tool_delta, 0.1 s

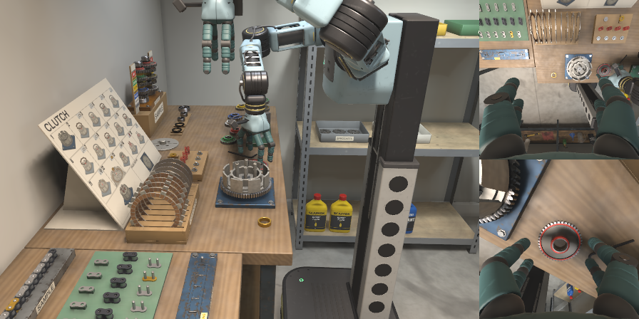R 45 511 1150, 1 100 1, -56 0 83, 84, tips 19 -50 131, 19 50 131, -19 50 131, -19 -50 131. L -43 175 879, 0 100 0, 6 0 100, 112, tips 19 66 131, 19 -66 131, -19 -66 131, -19 66 131. Base. Camera 561, 0 42 91, 100 0 0

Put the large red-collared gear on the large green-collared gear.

R501499503500501500501t500500500i500500500m500500500r500500500 L500500500 B500500500
